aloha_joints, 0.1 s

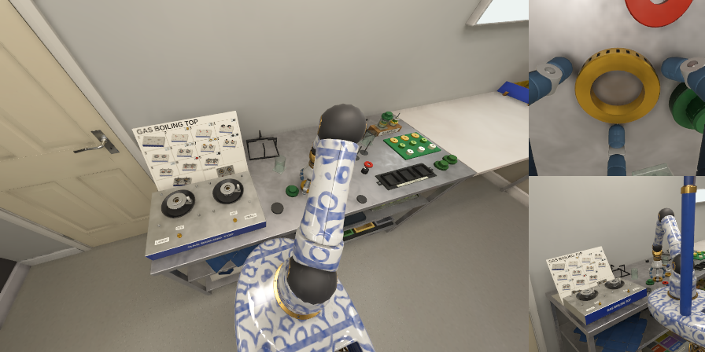R joints 31 40 -2 104 3 36 -106, 453 -249 878, 0 0 -100, 32 95 0, 87, tips 0 -51 147, 44 26 147, -45 26 146. Torso joints 576. Base. Camera 13 127 1596, 61 -19 -77, -31 -95 0
[0.539, 0.702, -0.035, 1.812, 0.044, 0.625, -1.852, 0.61, 0.000, -0.051, 0.147, 0.044, 0.026, 0.147, -0.045, 0.026, 0.146, 0.576, 0.000, 0.000, 0.000]

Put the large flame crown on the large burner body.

[0.539, 0.706, -0.034, 1.815, 0.044, 0.618, -1.851, 0.61, 0.000, -0.051, 0.147, 0.045, 0.026, 0.147, -0.045, 0.026, 0.146, 0.576, 0.000, 0.000, 0.000]
